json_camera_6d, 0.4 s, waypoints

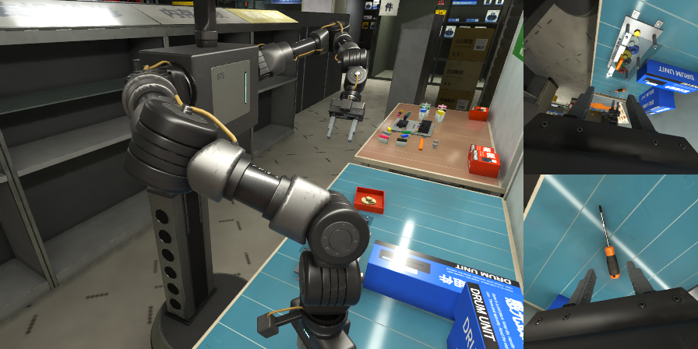R 87 327 525, -2 89 45, -42 -41 81, 55. L 255 -124 1027, -30 93 -21, 90 21 -38, 58. Base. Camera 661, 2 -89 -45
{"right": {"position": [0.087, 0.327, 0.525], "rotation": [-0.908, 0.175, -0.381, -0.419, -0.415, 0.808], "gripper": 0.055}, "left": {"position": [0.255, -0.124, 1.027], "rotation": [0.312, 0.303, 0.901, 0.900, 0.209, -0.382], "gripper": 0.058}, "base": [0.000, 0.000, 0.000]}

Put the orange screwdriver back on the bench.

{"done": true}
